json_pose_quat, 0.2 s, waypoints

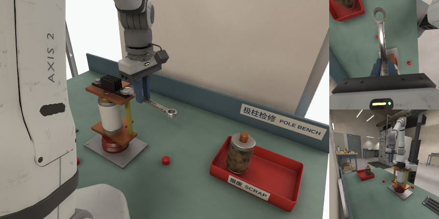R 271 414 261, 2 0 -100, -88 -48 -1, 18. Base. Camera 162 -135 594, 25 79 -56, 95 -30 0
{"arm": {"position": [0.271, 0.414, 0.261], "rotation": [0.005, -0.861, 0.509, -0.006], "gripper": 0.018}, "base": [0.000, 0.000, 0.000]}

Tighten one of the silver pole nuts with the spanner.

{"arm": {"position": [0.253, 0.407, 0.262], "rotation": [-0.001, -0.816, 0.579, -0.003], "gripper": 0.000}}
